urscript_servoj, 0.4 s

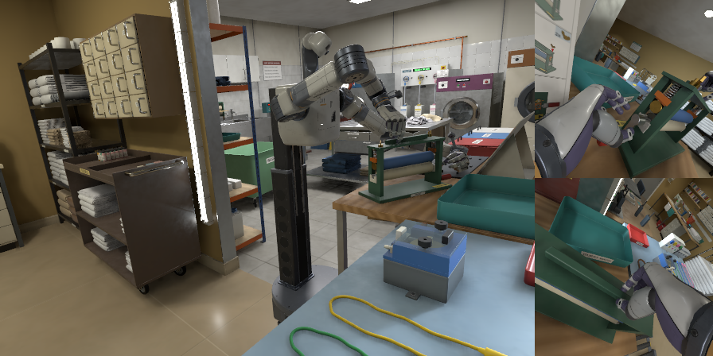R joints 113 8 -102 118 -100 99 -46, 428 11 226, 1 0 -100, 88 -47 1, 1, tips 14 36 123, 16 60 125, 7 45 62, -10 43 56, -22 42 51. L joints 37 40 -35 51 142 -83 -32, 554 245 87, -42 -89 -20, -86 46 -23, 34, tips 13 -22 124, 25 -71 126, 5 -71 127, -10 -42 64, -22 -40 58. Torso joints 732. Base. Camera 913 -1247 444, -67 70 -26, 74 67 -8
servoj([1.9659, 0.1480, -1.7786, 2.0509, -1.7511, 1.7248, -0.7988]) # right
rq_move(251) # right
set_thumb([0.014, 0.036, 0.123]) # right
set_index([0.016, 0.060, 0.125]) # right
set_middle([0.007, 0.045, 0.062]) # right
set_ring([-0.010, 0.043, 0.056]) # right
set_little([-0.022, 0.042, 0.051]) # right
servoj([0.6424, 0.6928, -0.6183, 0.8904, 2.4830, -1.4405, -0.5515]) # left
rq_move(164) # left
set_thumb([0.013, -0.022, 0.124]) # left
set_index([0.025, -0.071, 0.126]) # left
set_middle([0.005, -0.071, 0.127]) # left
set_ring([-0.010, -0.042, 0.064]) # left
set_little([-0.022, -0.040, 0.058]) # left
set_torso([0.732])
set_base([0.000, 0.000, 0.0000])

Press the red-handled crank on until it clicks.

servoj([1.9616, 0.1543, -1.7814, 2.0486, -1.7507, 1.7205, -0.8064]) # right
rq_move(255) # right
set_thumb([0.022, 0.081, 0.094]) # right
set_index([0.027, 0.011, 0.090]) # right
set_ring([-0.011, 0.043, 0.055]) # right
servoj([0.6330, 0.6961, -0.6168, 0.9139, 2.4829, -1.4251, -0.5442]) # left
rq_move(170) # left
set_thumb([0.014, -0.023, 0.124]) # left
set_index([0.024, -0.070, 0.126]) # left
set_middle([0.006, -0.071, 0.126]) # left
set_ring([-0.010, -0.040, 0.066]) # left
set_little([-0.021, -0.039, 0.059]) # left
set_base([0.000, 0.000, 0.0001])
